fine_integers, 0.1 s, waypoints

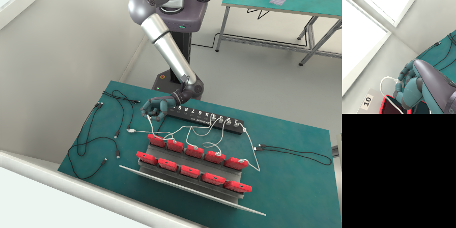R 730 104 213, 99 -12 -2, -12 -99 -6, 1, tips 17 35 105, 18 57 108, 7 45 63, -10 43 56, -22 41 51. Base. Camera 935 289 754, -42 -18 -89, -29 96 -6
72955,10447,21303,22092,-2049,21689,96,1735,3500,10520,1844,5684,10813,650,4508,6266,-984,4323,5626,-2209,4129,5120,0,0,0

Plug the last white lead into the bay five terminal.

76355,13063,17929,22368,-1887,21617,15,1794,4305,10203,2041,4649,10211,648,4530,6338,-985,4260,5659,-2183,4129,5119,0,40,1
